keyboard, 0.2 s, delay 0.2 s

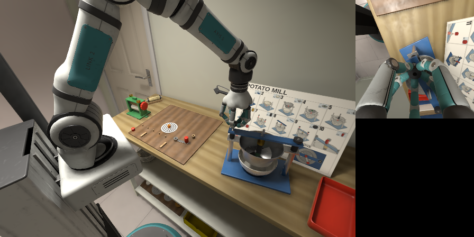R 199 407 540, 0 100 0, 97 0 -24, 23, tips 0 -20 145, 19 -6 146, 11 16 146, -12 16 146, -18 -6 145. Base. Camera 1650, -5 56 83, 100 10 0

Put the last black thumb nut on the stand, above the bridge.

> a1 f6 x15
